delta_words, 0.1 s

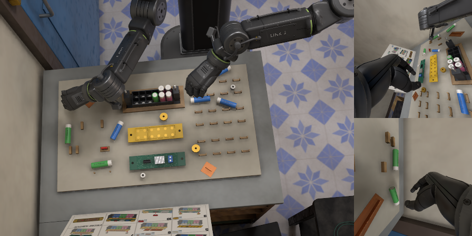R -405 1280 507, -44 76 48, -79 -7 -61, 14, tips 12 21 104, 13 58 105, 6 37 63, -8 33 56, -18 33 50. L -11 1162 477, -10 98 -20, 79 20 58, 11, tips 13 -23 105, 13 -56 106, 5 -37 62, -8 -34 55, -18 -33 50. Base. Camera 1364, -5 95 32, 100 6 0

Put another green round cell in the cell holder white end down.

R left 9 down 22 near 9 tipaway 6 cw 9 tipright 1 close 1i499500500l500500500 L right 0 open 1t500500500i500500500m500500500r500500500l500500500 B500500500
